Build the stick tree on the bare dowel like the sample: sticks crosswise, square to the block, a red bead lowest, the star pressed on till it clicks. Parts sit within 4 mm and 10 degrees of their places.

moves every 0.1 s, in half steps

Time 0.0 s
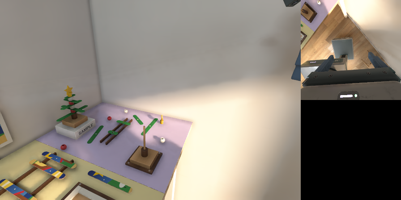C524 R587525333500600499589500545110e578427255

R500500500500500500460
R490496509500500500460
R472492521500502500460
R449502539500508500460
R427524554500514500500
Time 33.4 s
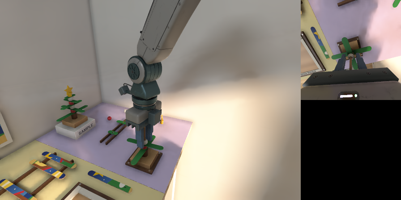C524 R496584351500600500559500581033e534455312

R502458501
R500424500
R501396498
R498392514500502500500
R496410540500504500500
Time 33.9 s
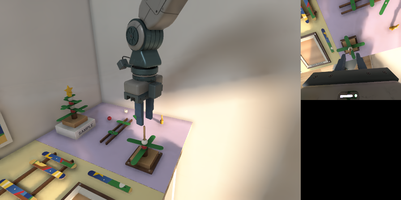C524 R496562353500600501559499580033e541446304

R490456572498510499500
R485506598498518499500
R483544612500526500497
R484562615499530502500
R485566609499532502500
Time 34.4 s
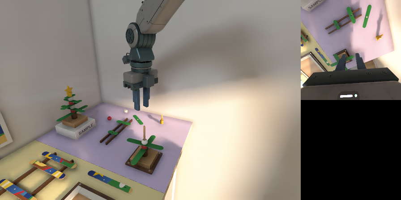C524 R493567378500600499574501567030e537457317

R486570607502532501500
R485572604502530501500
R485572598502526501500
R489568589502522501500
R491560572502516501500
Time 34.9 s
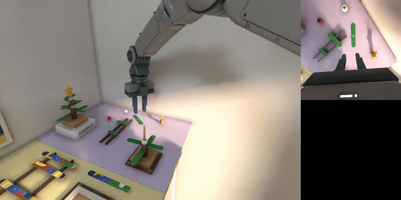C524 R490584403500600500587500549030e530483333

R494548552502510501500
R495534533
R498520516
R497508507
R499502502
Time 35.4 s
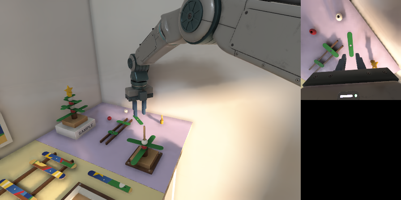C524 R489591409500600500589500546030e528496338

hold
hold
hold
R502522501
R503544499
R503552499
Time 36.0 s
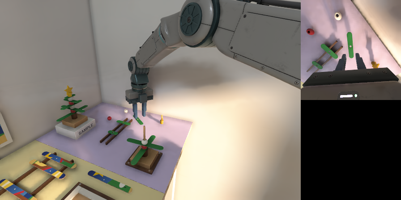C524 R489595409500600500589500546030e528499339

R503538499
R500522500
R501512498
R500506500
hold
